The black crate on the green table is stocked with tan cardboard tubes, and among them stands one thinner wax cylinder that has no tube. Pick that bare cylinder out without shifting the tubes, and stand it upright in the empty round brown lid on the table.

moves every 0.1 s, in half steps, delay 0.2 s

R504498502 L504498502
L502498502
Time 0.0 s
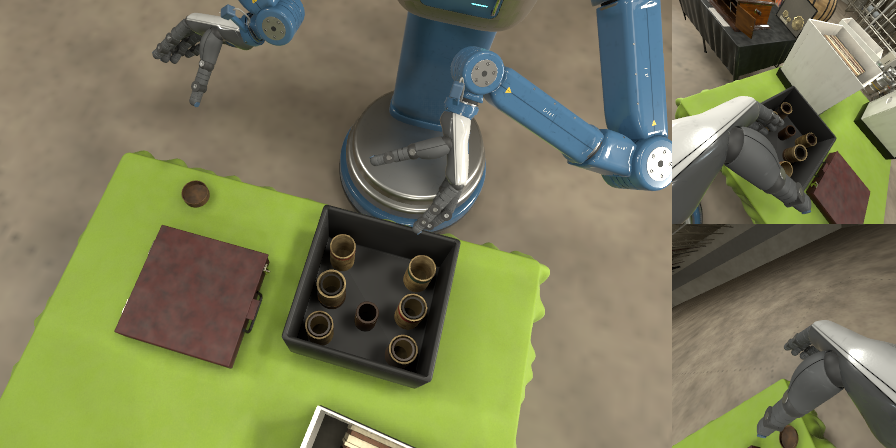C569 R413735427436558449442508581136t521485675i530648677m506649678r482650673l460647646e418622486 L534741359420552470445456571136t521515675i530352677m506351678r482350673l460353646e663744379

R502496502i501500500m501500500r500485502l500497502
Ri503500500m502500500r501441491l502469509
Rm503500500r502416458l509424494
Ri503501500r503429424l511413454
Rr501467433l506445432
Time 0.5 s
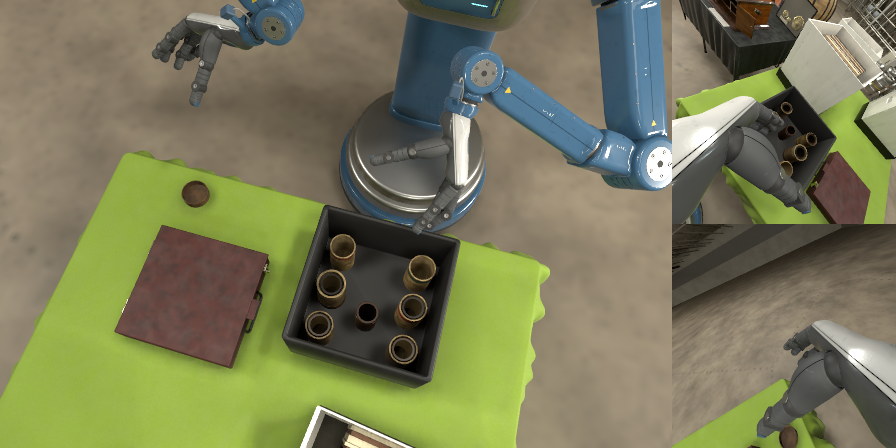C569 R413735427437558449442508581136t521485675i532648677m507649678r483608670l461627654e418622486 L534741359420552470445456571136t521515675i530352677m506351678r482350673l460353646e663744379

Rr501494465l502484452
Rr501500492l499503479
Rr501501498l501502495
Rl501501496
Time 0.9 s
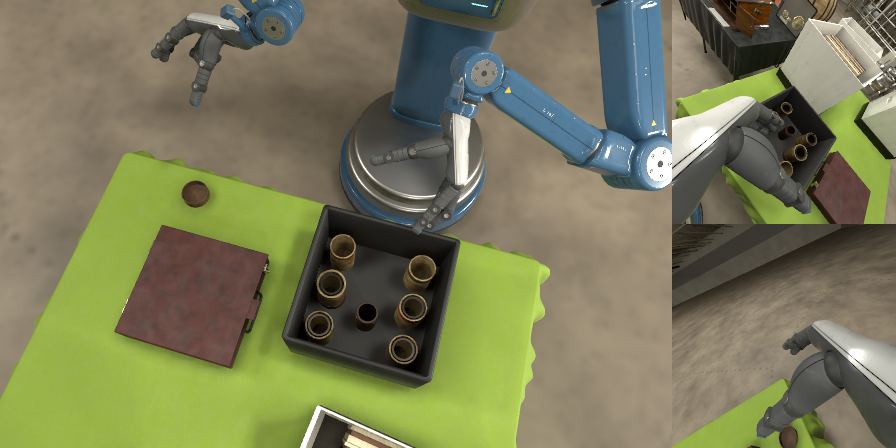C569 R413735427436558449442508581136t521484675i534648677m509649678r485557596l469554590e418622486 L534741359420552470445456571136t521515675i530352677m506351678r482350673l460353646e663744379

R502496502498502500500i500501500l501500498
R498496502494504499500l500500498
R496494501490506501500
R492494503486506500500
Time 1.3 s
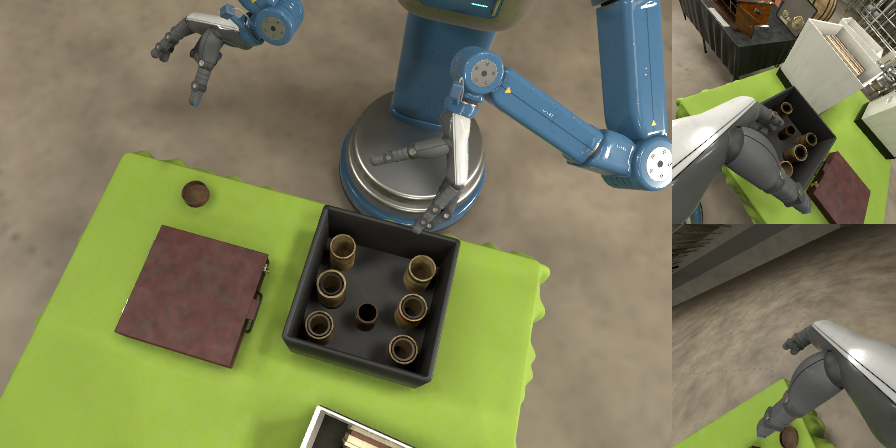C569 R413735427436557449444510582136t521484675i534648677m509649678r486557594l470555585e418623487 L534741359420552470445456571136t521515675i530352677m506351678r482350673l460353646e663744379

R489492505482510500500
R487492506480512497500l501500500e491508521 L504498502
R485490506476514497500e493508523
R483490506472516498500e489512527
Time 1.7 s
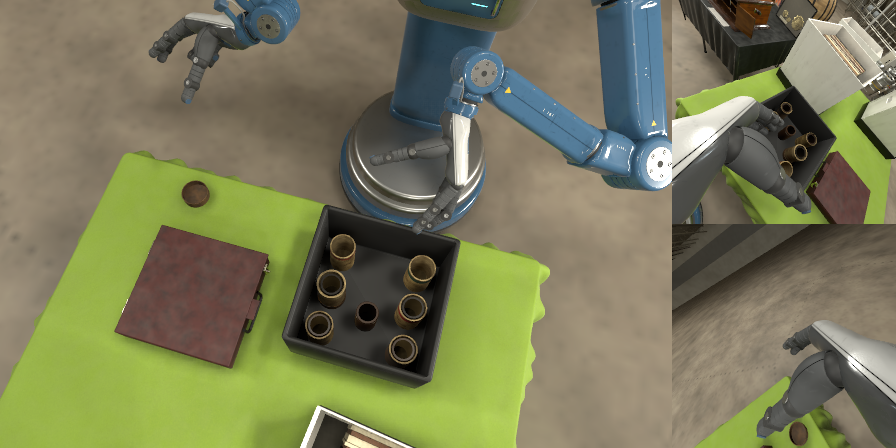C569 R410734427433552447448519584136t521484675i534649677m509649678r486557594l469556585e416624490 L534741359420552470445456571136t521515675i530352677m506351678r482350673l460353646e663744379

R481492508470518498500e484520532
R477492507466520496500e485522536
R477492509462524495500e483526540
R476492511460526497500e481530540
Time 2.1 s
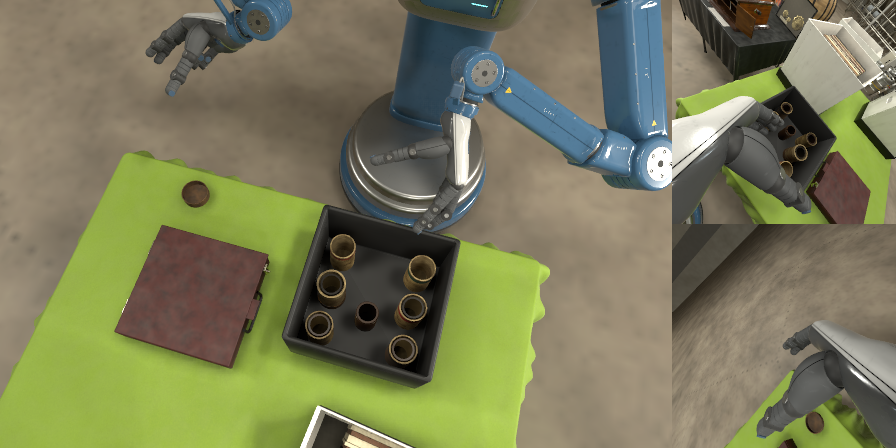C569 R406733428427542446459537583136t521484675i534649677m509649678r486557594l470556585e414627497 L534741359420552470445456571136t521515675i530352677m506351678r482350673l460353646e663744379

R476496513458526495500e485534540
R476498513456528494500e482536546
R476500513452530494500e482544546
R478504513451532492500e484548544
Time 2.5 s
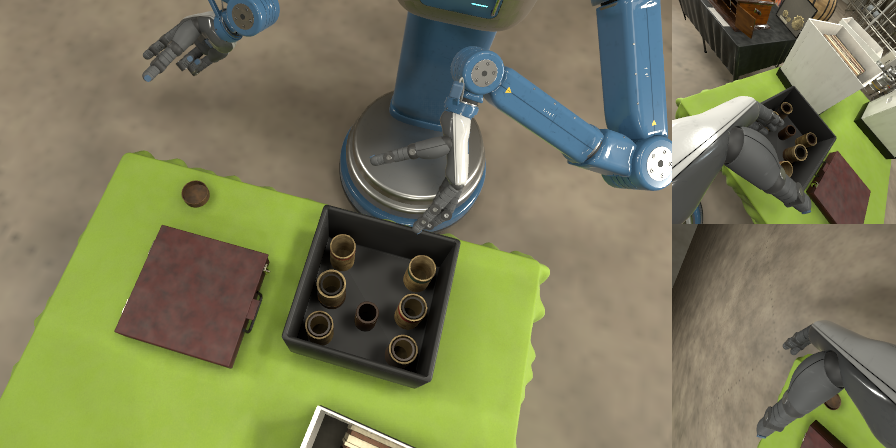C569 R399731431417527451479566572136t521484675i534649677m509649678r486557594l470556585e409635511 L534741359420552470445456571136t521515675i530352677m506351678r482350673l460353646e663744379

R478508511451532492500e484552542
R482512512451534492500e482556544
R485516510447536489500e484562542
R487520506447536489500e484568542
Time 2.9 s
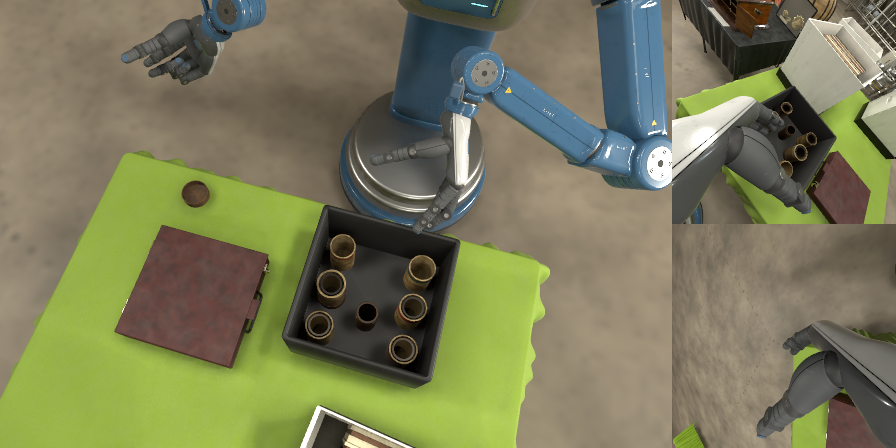C569 R393733433409518463497587550136t521484675i534649677m509649678r486557594l470556585e406643519 L534741359420552470445456571136t521515675i530352677m506351678r482350673l460353646e663744379

R492524503447536487500e487572537
R496528499445538485500e490576533
R501530494445538485500e490578529
R505534489446538483500
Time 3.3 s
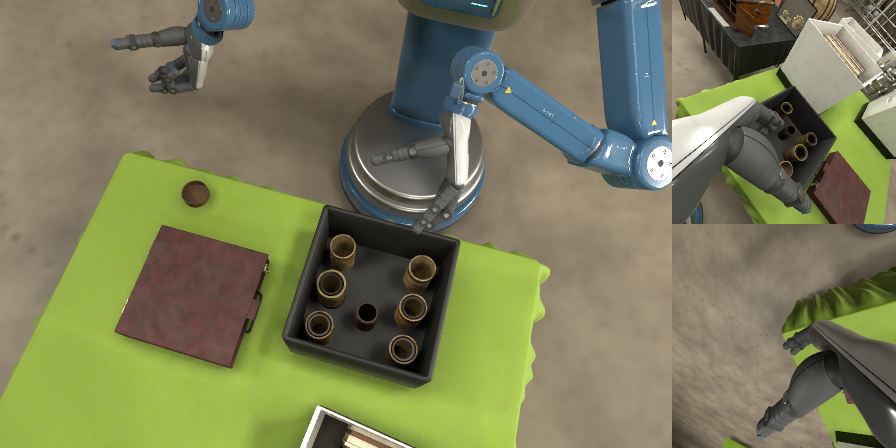C569 R390738435403515484514598510136t521484675i534649677m509649678r486557594l470556585e403657528 L534741359420552470445456571136t521515675i530352677m506351678r482350673l460353646e663744379

R510536481446538483500
R515538474446538481500
R520538468446538479500e499588506 Le498500498
R525536461448536477500e502586498
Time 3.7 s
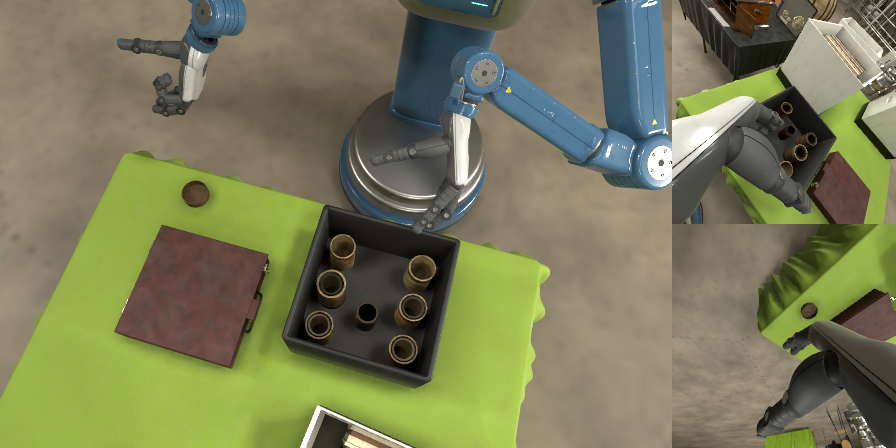C569 R391747433404526506522591465136t521484675i534649677m509649678r486557594l470556585e402674533 L534741359420552470445456571136t521515675i530352677m506351678r482350673l460353646e663744379

R532534452447536475500e505590493
R537534446449536473500e506588487
R540530443451534476500e507578479
R544524437453532474500e510580473
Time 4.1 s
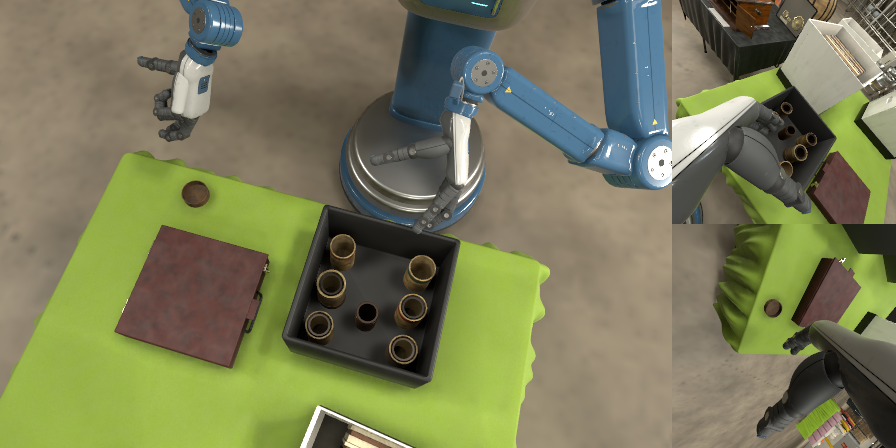C569 R397756424414547519520567428136t521484675i534649677m509649678r486557594l470556585e402693533 L534741359420552470445456571136t521515675i530352677m506351678r482350673l460353646e663744379

R547520431455530472500e512578469
R550516428455530472500e513572465
R552510426457528472500e515568462
R556504427461526473500e516566458
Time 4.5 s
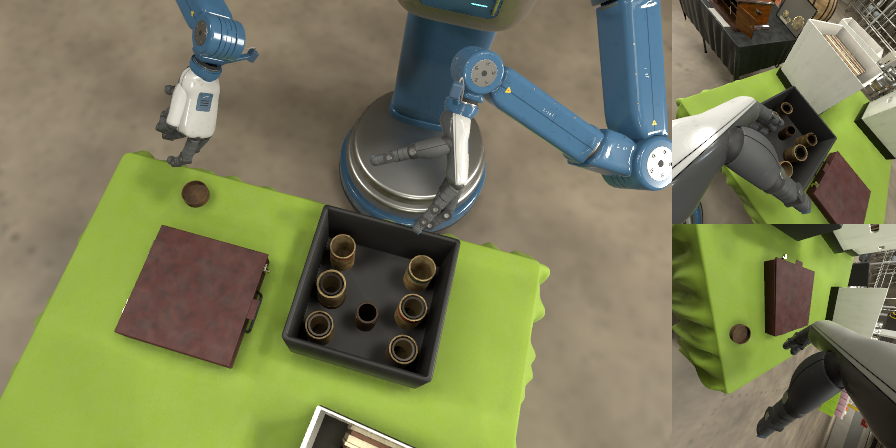C569 R407763410431569520508535407136t521484675i534649677m509649678r486557594l470556585e404710528 L534741359420552470445456571136t521515675i530352677m506351678r482350673l460353646e663744379

R556498427463524471500e516558456
R558496425463522471500e518554456
R556490427465520473500e518550454
R555486430467520474500e518544454
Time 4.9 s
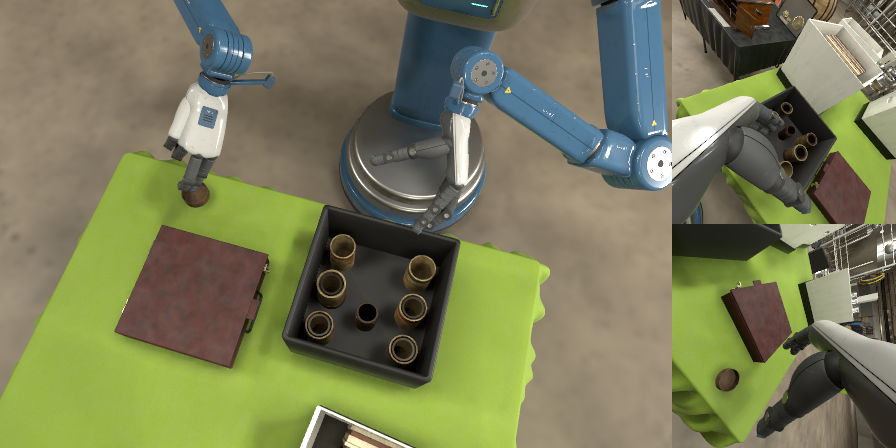C569 R420765393451587511492508401136t521484675i534649677m509649678r486557594l470556585e407724518 L534742359420553470445456571136t521515675i530352677m506351678r482350673l460353646e663744379

R555484432471518474500e518540452
R555480436473516474500e518536454
R552478442475514477500e520534456
R549478448477512479500e519530460
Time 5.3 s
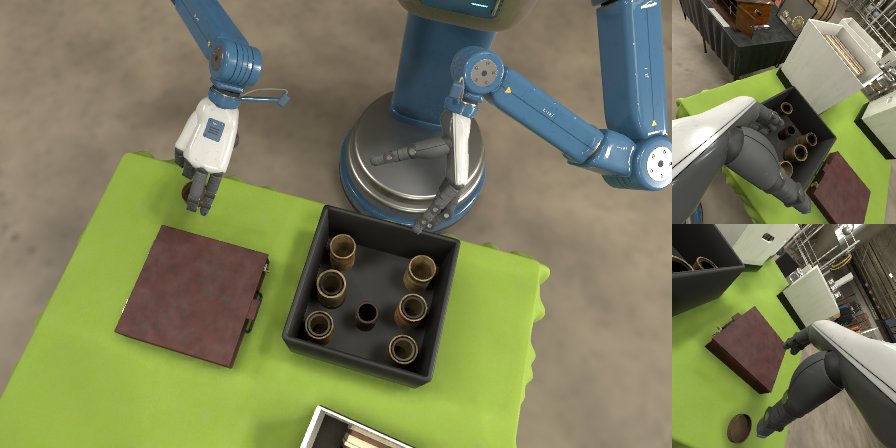C569 R432764377470595497477490403136t521484675i534649677m509649678r486557594l470556585e411733508 L534741359420553470445456571136t521515675i530352677m506351678r482350673l460353646e663744379

R547478452478510479500e517524460
R542476455482510482500e515522462
R537478462484508484500e514518466
R534478468486506486500e514516472
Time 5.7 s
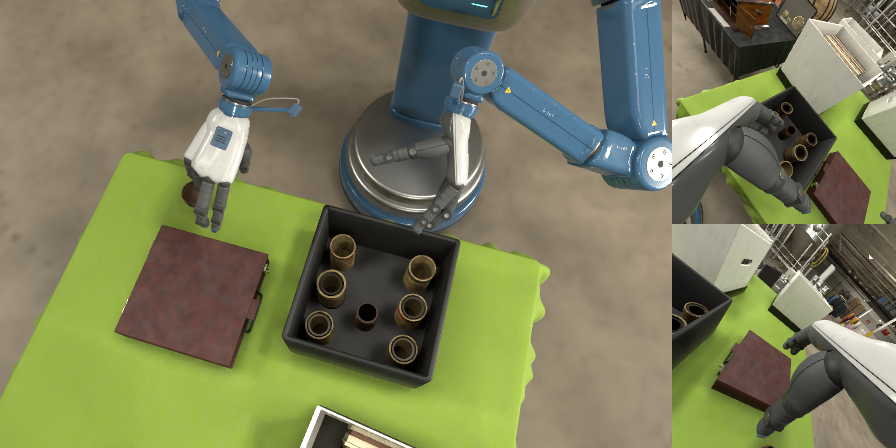C569 R443760364485598484465480409136t521484675i534649677m509649678r486557594l470556585e415739499 L534742359420553470445456571136t521515675i530352677m506351678r482350673l460353646e663744379

R530482474487506488500e513514475
R525484479491504491500e511510477
R518488484493502493500e508508483
R513490490495502495500e506508487
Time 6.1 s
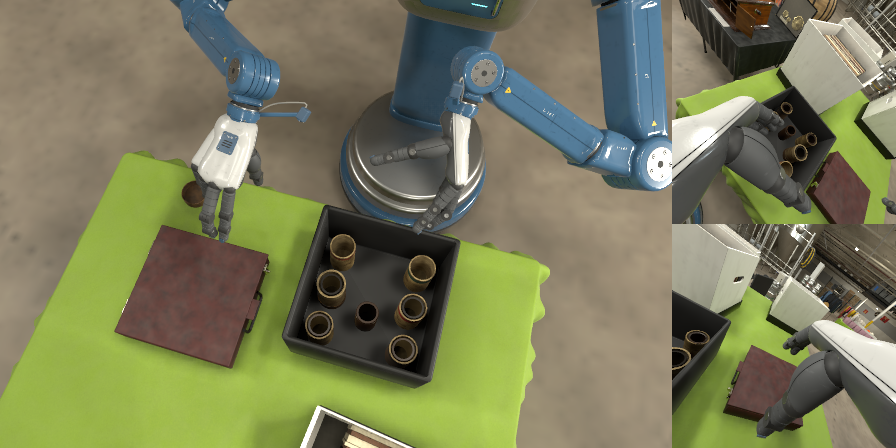C569 R450756357494597476458475413136t521484675i534649677m509649678r486557594l470556585e417742493 L534741359420552470445456571136t521515675i530352677m506351678r482350673l460353646e663744379

R509494495
hold
hold
hold
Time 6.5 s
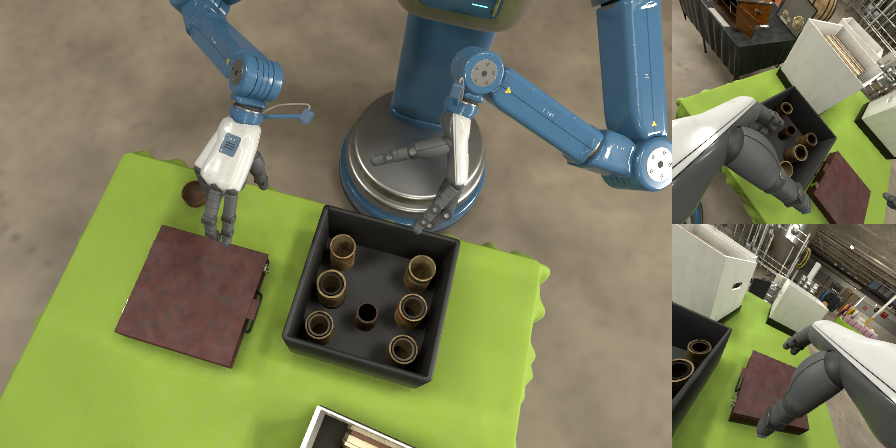C569 R452755354496596473456474414136t521484675i534649677m509649678r486557594l470556585e418743490 L534741359420552470445456571136t521515675i530352677m506351678r482350673l460353646e663744379

hold
hold
R504494502
hold
R504496502
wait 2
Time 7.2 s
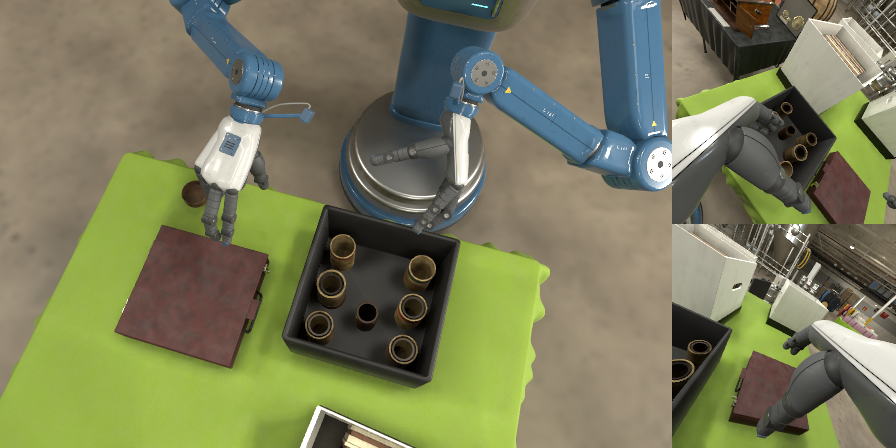C569 R452754354496596473456474414136t521484675i534649677m509649678r486557594l470556585e418743490 L534741359420552470445456571136t521515675i530352677m506351678r482350673l460353646e663744379

R526498487500500498500t500502501i500495501m500498500 L524498483500494500500
R550500472502502498500t500505501i500491501m500494500 L547496466502490498500
R572502457504502499500t500508501i500489501m500491500 L567496450502486496500e548484504
R583502448506502499500t500510501i500490500m500490500 L576496445503482494500e550480502
R588502443508502497500t500510500i500490500m500490500 L582496446503482494500e552480507
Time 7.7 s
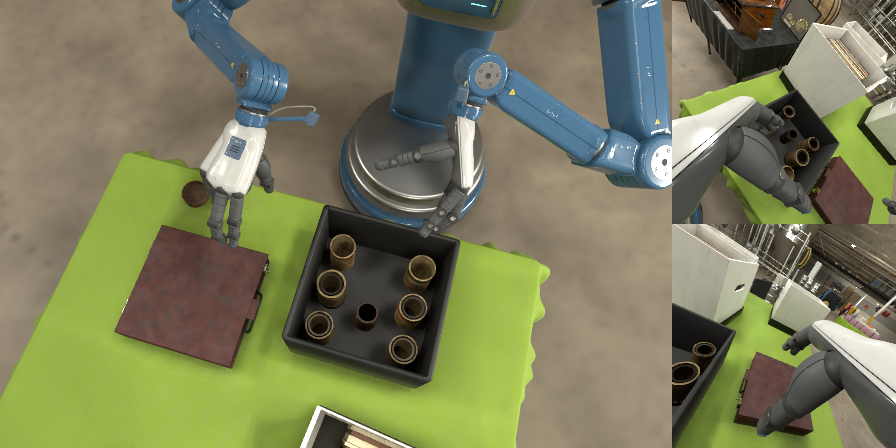C569 R457755352497596474455475414136t521487676i534643678m509647678r486557594l470556585e421746485 L539741355422553468442456569136t521516675i530352677m506351678r482350673l460353646e667744380

R588502443508502497500t500511500i500490500m500489500 L583496448505482495500e553482509
R590502445508502497500t500510500i500490500m500489500 L585496452505480495500e555482511
R590502445508502497500t500511500i500490500m500489500 L584496454502480496500e553480513
R590504443510502497500t500511500i500490500m500489500 L586496457503480494500e553480513
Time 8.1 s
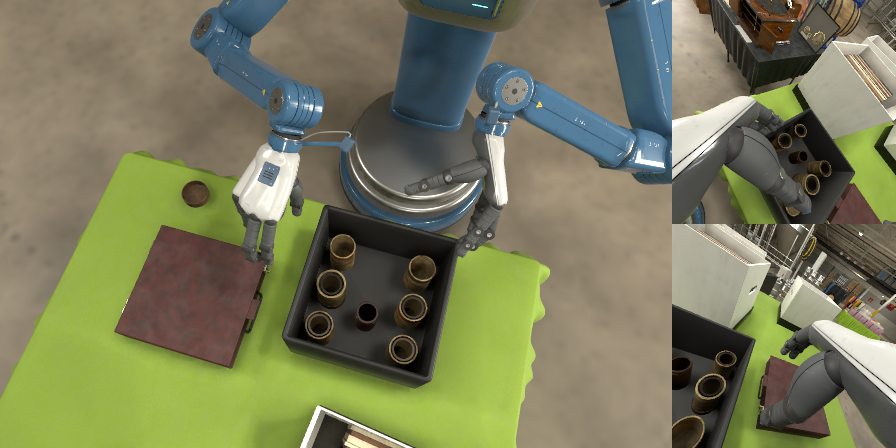C569 R475756340499598480454482413111t522500677i534630678m509634678r486557594l470556585e433751464 L556741343428557460432457559136t521516675i530352677m506351678r482350673l460353646e678739381

R588510443510504497500t500510500i500496500m500495500 L588498459503482494500e552482517
R586514442509504495500t500504500i500497500m500495500 L589496463503482494500e552480519
R586522446509502495500t500503500m500496500 L589498467503482494500e550482521
R581534450506502497500t500505500i500496500r500500498l500500499 L586496473503482494500e546482520
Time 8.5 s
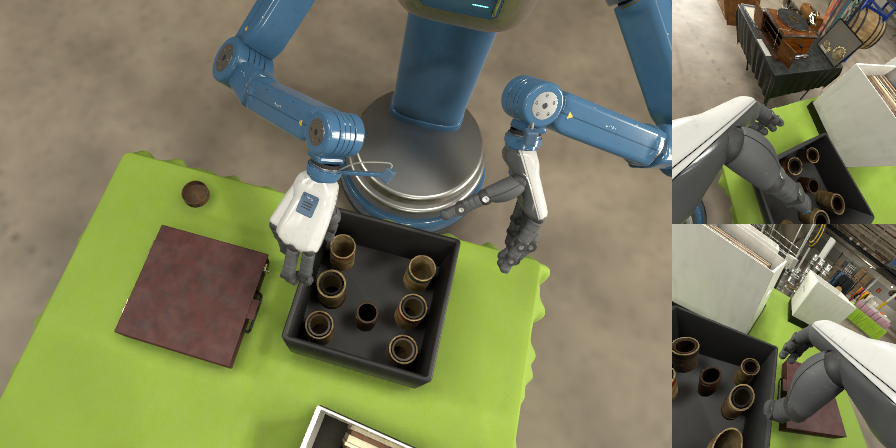C569 R494758328501599488451490413085t522513677i534618678m509620678r486557594l470556585e448751444 L574741333436561452423458548136t521516675i530352677m506351678r482350673l460353646e690735384

R575546453506502497500t499500500i500499500m500499500r500500499l500500499 L582496476503482494500e542480517
R560558459504502497500t500503500i500498500m500498500 L573496481503484494500e536480515
R546564470502502498500t500499500i500501500m501500500r500500501l500500501 L563496484502486496500e528482514
R529566481500502498500 L552496490502488496500
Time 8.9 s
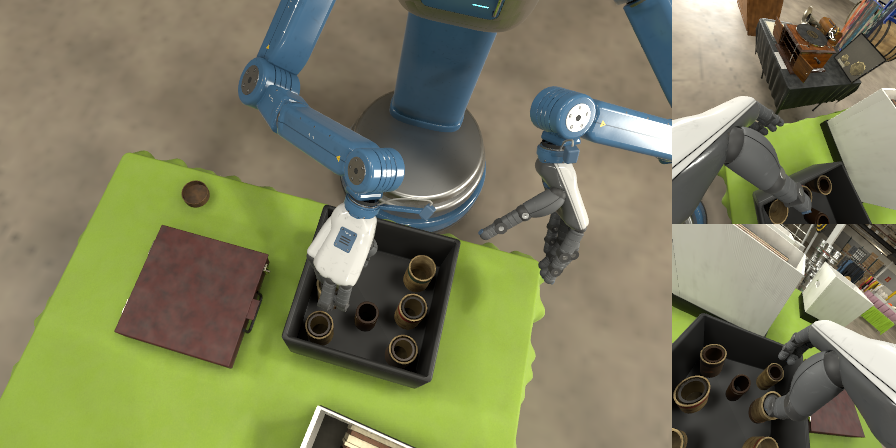C569 R512765317504600495450498414078t522517677i534615678m509617678r486557593l470556584e464750431 L594741326445564446416460537136t521516675i530352677m506351678r482350673l460353646e702731389

R515560490m500501500 L541496495501492496500
R504550497l501500500 L522496499
R498540502 L506498501500498498500
R496524503
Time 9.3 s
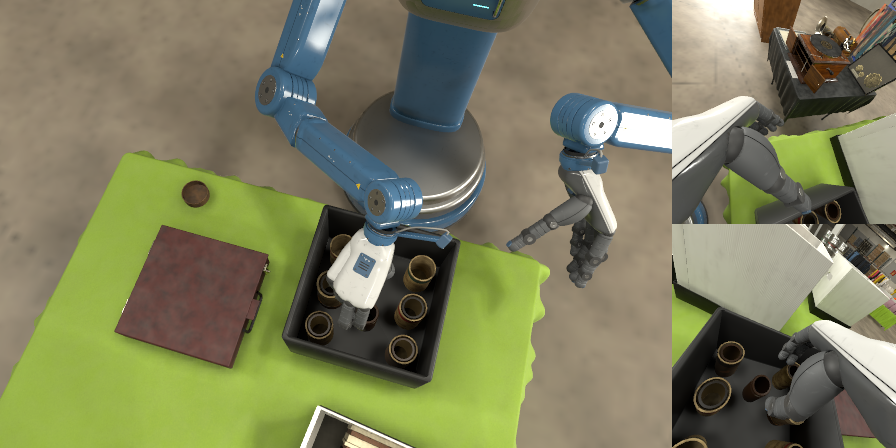C569 R520779312505600498449501414079t521517677i534616678m509617678r486557594l469556585e472754428 L606741322451566443413461529136t521516675i530352677m506351678r482350673l460353646e708727393

hold
hold
hold
hold
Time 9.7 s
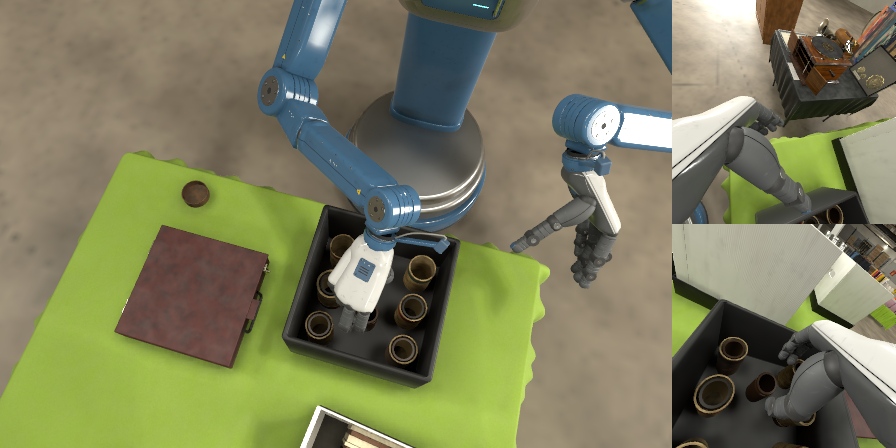C569 R520785311505600497449500414079t521517677i534616678m509617678r486557594l470556585e473756430 L607741322452567443412462529136t521516675i530352677m506351678r482350673l460353646e709727393

hold
R496498503 L497494506
R494498503 L495494505
hold
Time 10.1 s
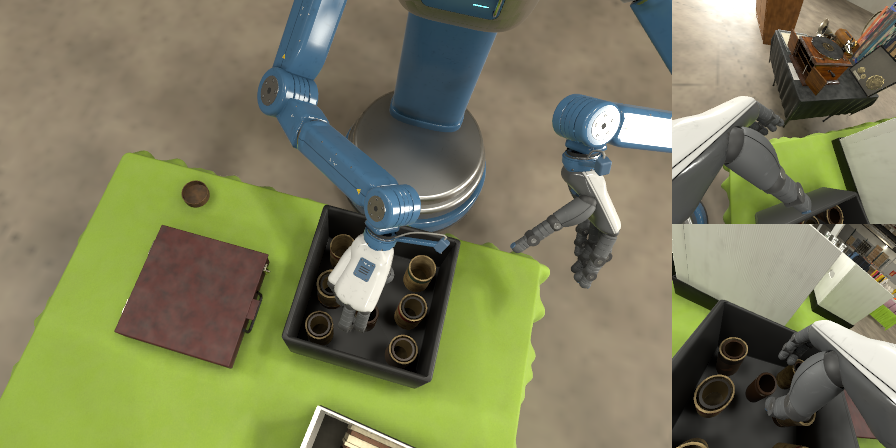C569 R520785311505600497449500414079t521517677i534616678m509617678r486557594l470556585e472756431 L607741322452567443412462529136t521516675i530352677m506351678r482350673l460353646e709727393

hold
hold
R504520497
R509542491e515504496
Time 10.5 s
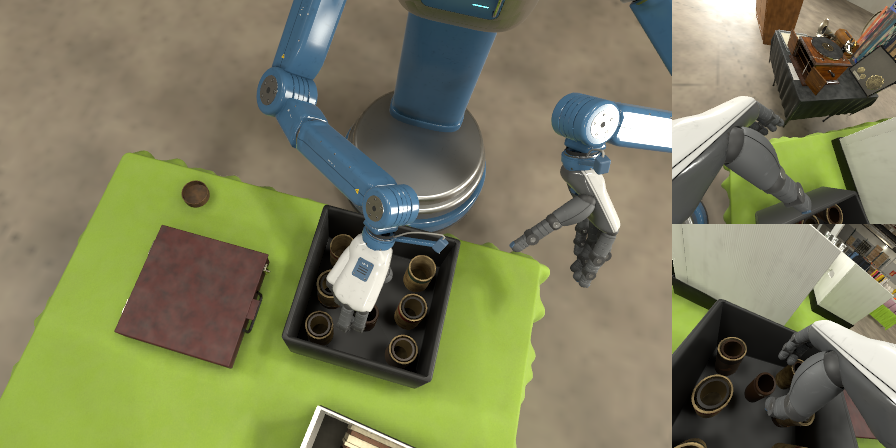C569 R520785311505600497449500414079t521517677i534616678m509617678r486557594l470556585e472756431 L607741323452567443412462529136t521516675i530352677m506351678r482350673l460353646e708727393

R507560493
R502562496500500502500
R500560500
R502550502
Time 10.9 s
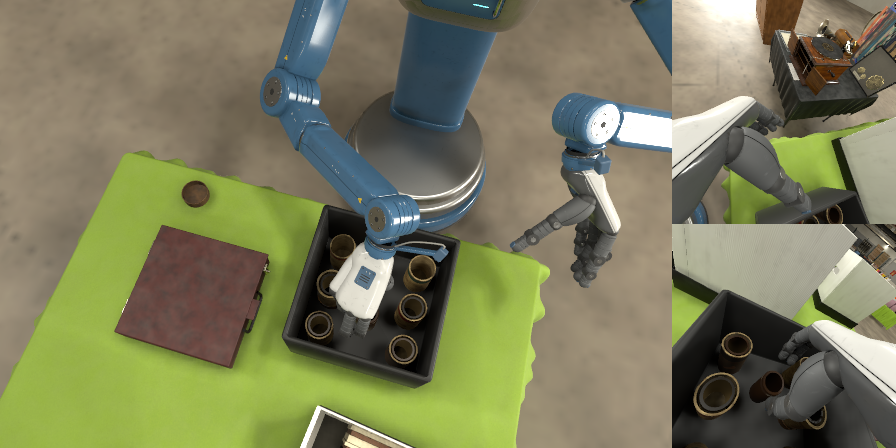C569 R521794310504600498449500414079t521517677i534616678m509617678r486557594l470556585e474758431 L607741322452567443412462529136t521516675i530352677m506351678r482350673l460353646e708727393

R499540504
R499530504
R500514502
R500504502
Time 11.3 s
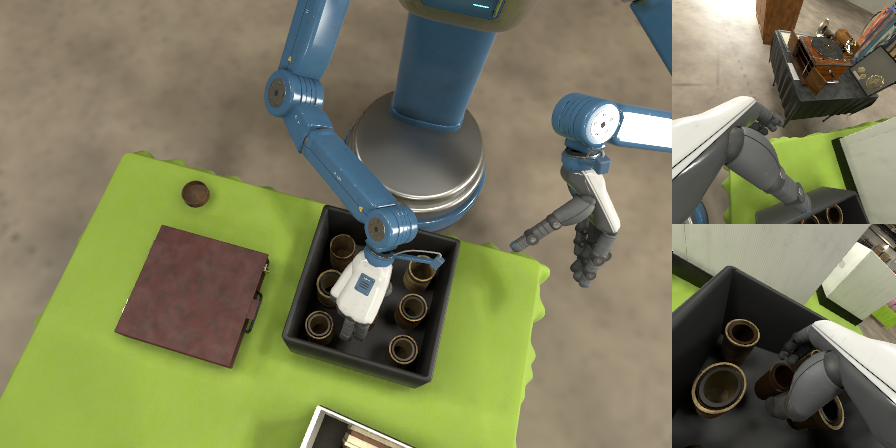C569 R521805310504600498449500414079t521517677i534616678m509617678r486557594l470556585e476761434 L607741323452567443412462529136t521516675i530352677m506351678r482350673l460353646e708727393

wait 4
Rt500504500i500497500m500496500
Rt500505500i500495500m500495500
Rm500495500
Rt500504500i500495500m500495500
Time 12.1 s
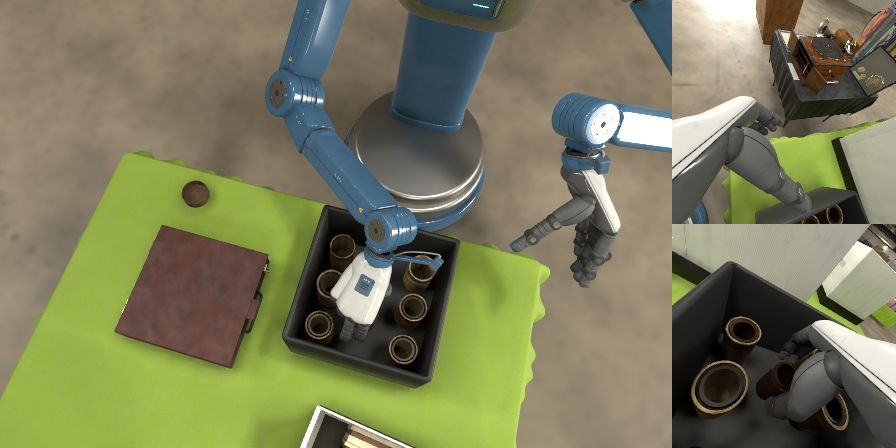C569 R521806310504600498449500414078t521517677i534616678m509616678r486557594l470556585e476762434 L607741323452567443412462529136t521516675i530352677m506351678r482350673l460353646e708727393

Rt500504500i500495500m500495500
Ri500495500m500495500
Rt500504500i500494500m500495500
Rt500504500i500494500m500495500
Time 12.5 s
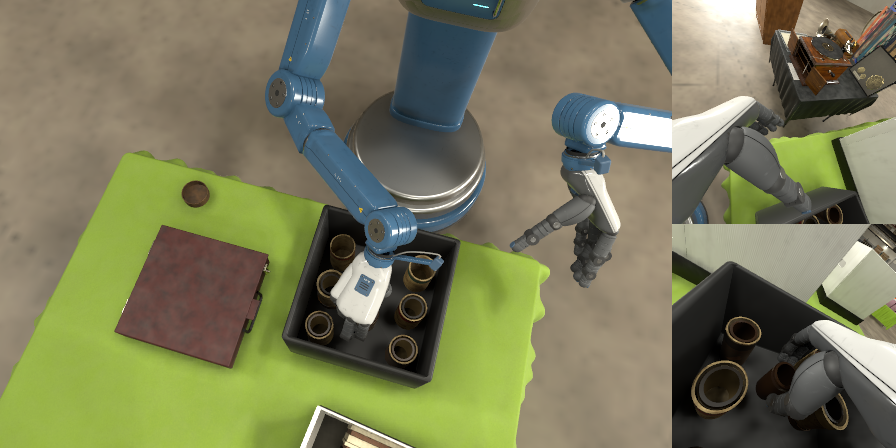C569 R521806310504600498449500414065t522523677i534609678m509609678r486557594l470556585e476762434 L607741323452566443412462529136t521516675i530352677m506351678r482350673l460353646e708727393

Rt500504500i500494500m500495500
Rt500504500i500494500m500495500
Rt499504500i500494500m500495500
Rt499504500i500494500m500495500
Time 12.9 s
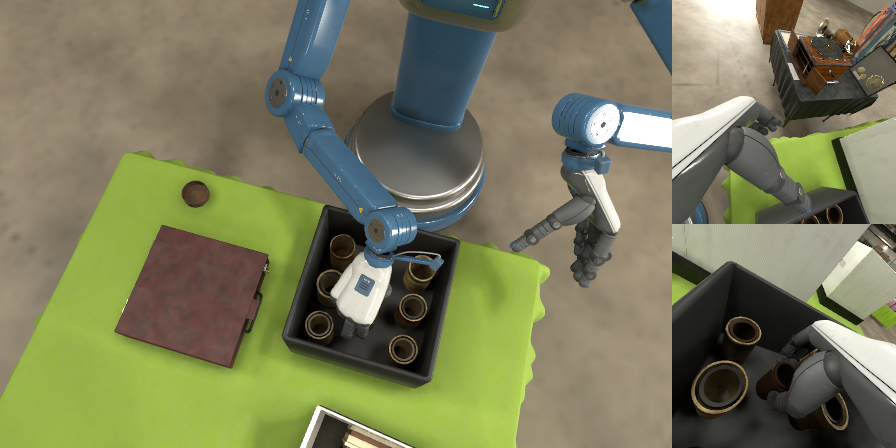C569 R521806310504600498449500414054t522527677i534602678m509603678r486557594l470556585e476762434 L607741323452566443412462529136t521516675i530352677m506351678r482350673l460353646e708727393

Rt500504499i500498499m500499499r500500499
Rt501511498i499496498m500497498r500500496l500500497
Rt502518496i499494498m500494497l501500496
Rt502518497i499492499m500492498r500500496
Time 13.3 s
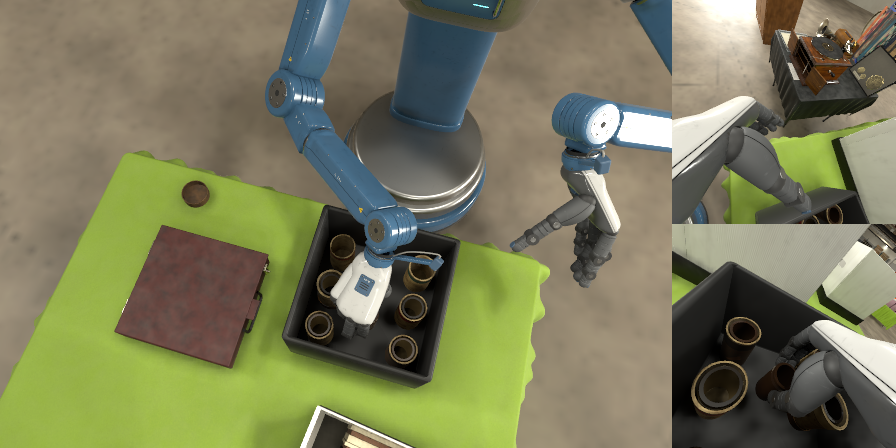C569 R521806310504600498449500414049t521528677i534597679m509600678r486557594l470556585e476762434 L607741323452566443412462529136t521516675i530352677m506351678r482350673l460353646e708727393

R499486504i499491498m500491498r500500496l501501496
R499468504i499490498r500500496e495486489
R498444502r500501496l501501497e492478481
R498420502r500501496l500501497e493472475
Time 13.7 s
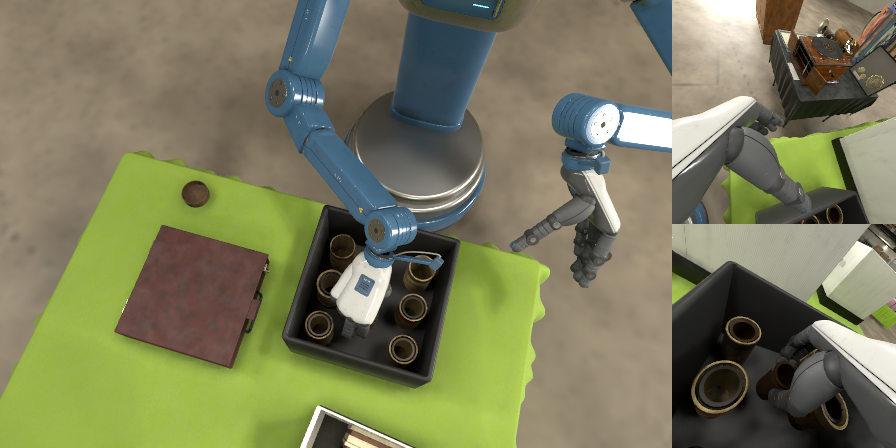C569 R521806310504600498449500414047t522531676i534598678m509600678r486557589l470556580e476762434 L607741322452567443412462529136t521516675i530352677m506351678r482350673l460353646e708727393

R500402502e496468471
R500392502r499501496l500501497e498462467
R500386502e499458464
R499384504r499501497l500501497e501454460
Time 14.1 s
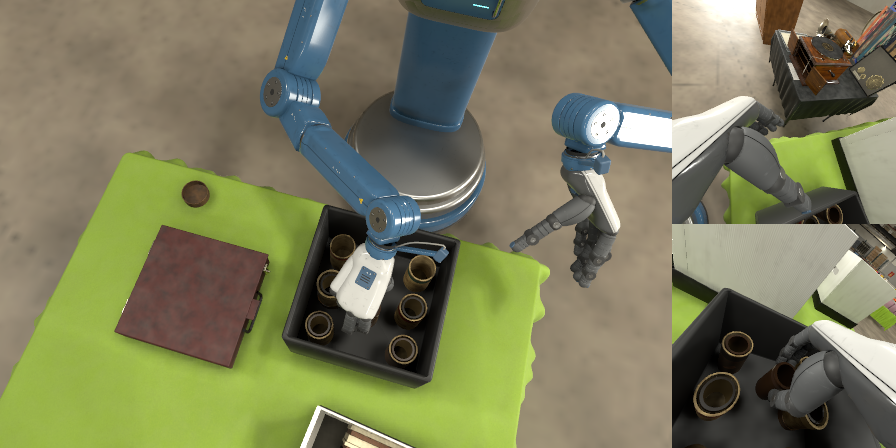C569 R521788310504600497449499414047t522530677i534597678m509599678r486558584l470558576e473755429 L607741322452566443412462529136t521516675i530352677m506351678r482350673l460353646e708727393

R495386507502502498500e501454462
R486386512502508498500r500502498l500501498e498454466
R471396524502510500500
R451410540502512500500
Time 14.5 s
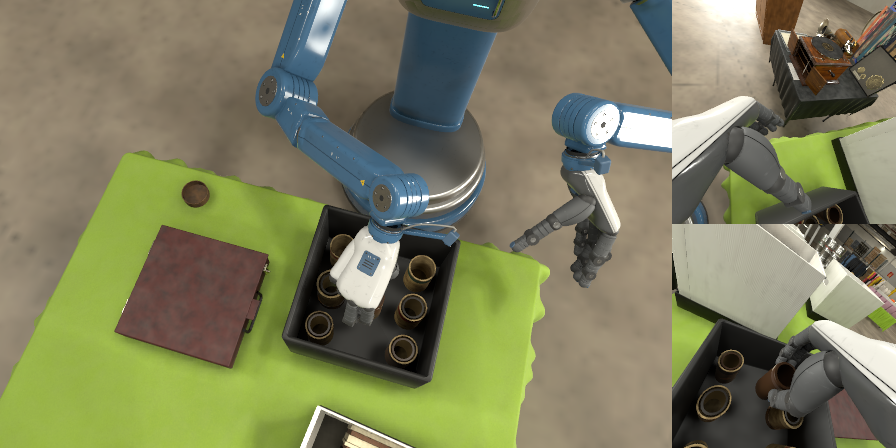C569 R520765310505600497447500415047t522530677i534597678m509599678r486559581l469559573e472747423 L607741322452566443412462529136t521516675i530352677m506351678r482350673l460353646e708727393

R431434554502514500500
R417460564502514500500
R410484569502516500500e444506541
R408498569502516500500e441510549
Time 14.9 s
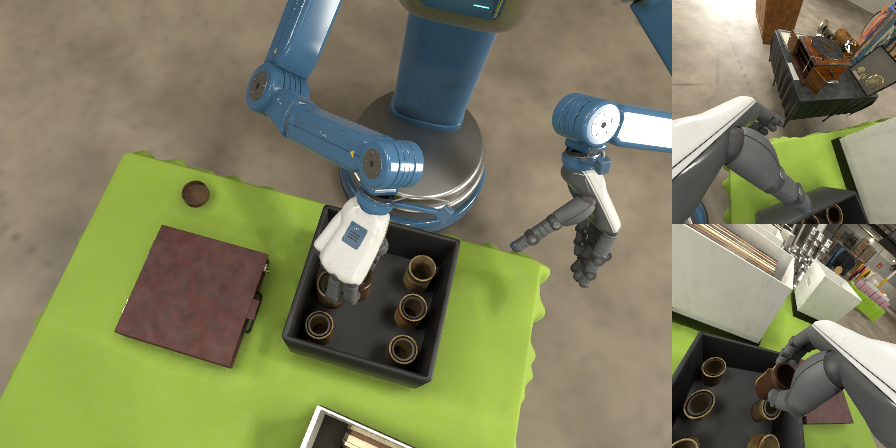C569 R512749317504600496440499420047t522530677i534597678m509599678r486560580l469559572e467744423 L607741322452566443412461529136t521516675i530352677m506351678r482350673l460353646e708727393

R408506569502518500500
R410512571504518501500
R410512569504520501500
R410512569504520501500e444504559
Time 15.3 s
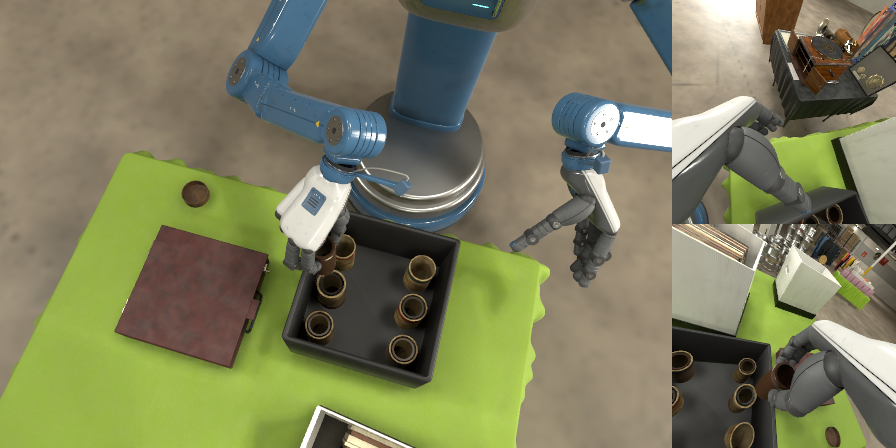C569 R493748331504600495431499428047t522530677i534597678m509599678r486560580l469559572e454747434 L607741323452566443412462529136t521516675i530352677m506351678r482350673l460353646e708727393

R408512569502520500500e427486565
R408512571502520500500e421474568
R408512571502520498500e426472571
R408510571504520499500e438476571
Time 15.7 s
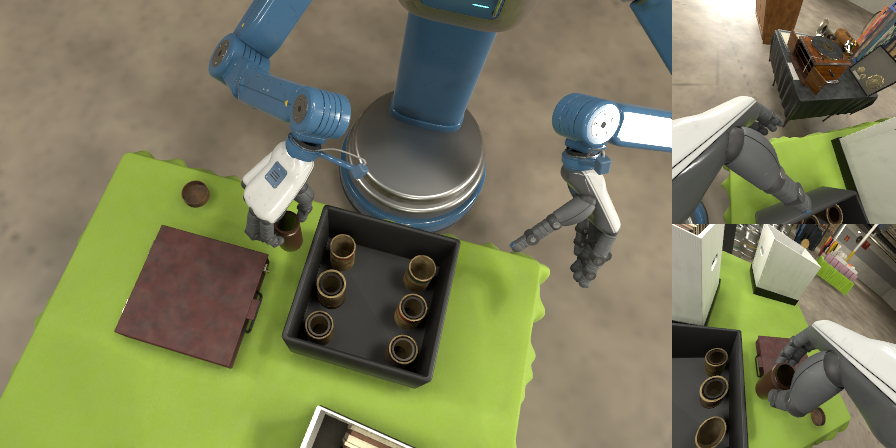C569 R474751345503600494422499438047t522530677i534597678m509599678r486560580l469559572e442748448 L607741322452566443412461529136t521516675i530352677m506351678r482350673l460353646e708727393

R410510571504520501500e448484572
R410512569502520500500e456490573
R410516569502520500500e462494576
R410516569502520500500e466492576
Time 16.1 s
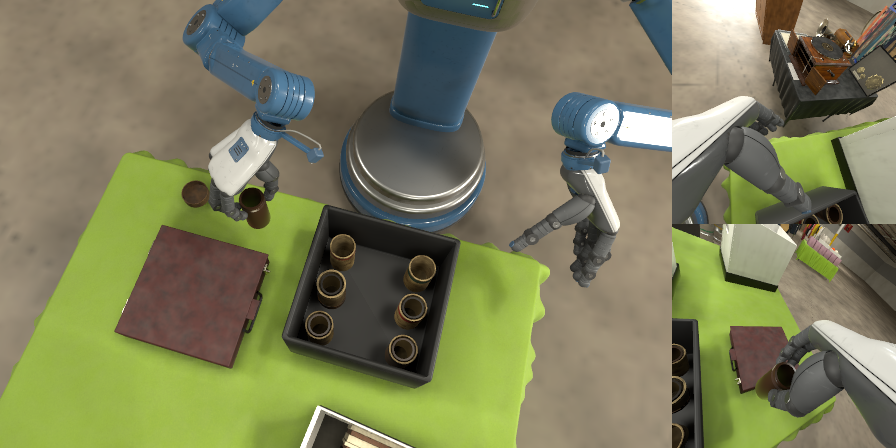C569 R455753359503600494413500450047t522530677i534597678m509599678r486560580l469559572e428744465 L606741323452566443412462529136t521516675i530352677m506351678r482350673l460353646e708727393

R413518567502518500500e468490579
R415522568502518500500e469486581
R417528566502516502500
R417534564502516502500
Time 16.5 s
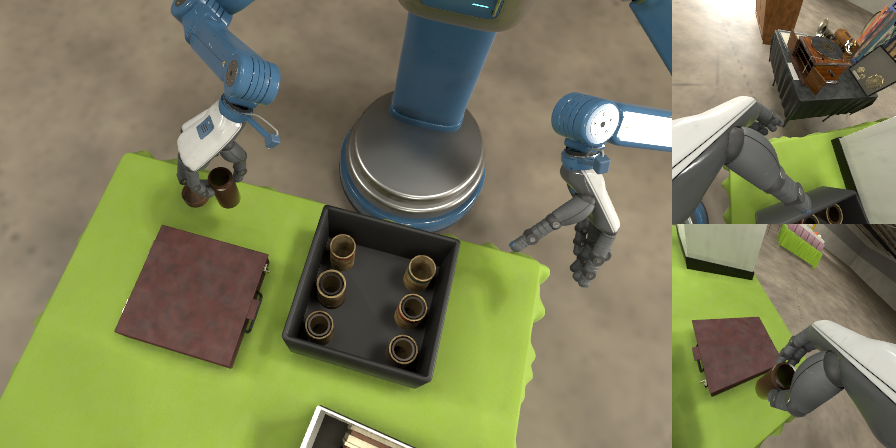C569 R434758375503600494407501464047t522530677i534597678m509599678r486560580l469559572e418741488 L606741323452566443412462529136t521516675i530352677m506351678r482350673l460353646e708727393

R421542563502514502500
R424548559500512500500
R433556554500510502500e486480575
R444564545500508502500e492484563
